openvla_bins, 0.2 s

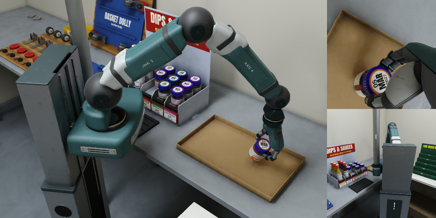R 355 131 1272, -29 35 89, 42 88 -21, 48, tips 15 17 124, 24 80 126, 6 80 125. Base. Camera 963, -3 -81 -58

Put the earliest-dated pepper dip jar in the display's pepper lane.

113 95 121 129 143 143 87 128 129 128 128 128 128 128 127 128 128 128 128
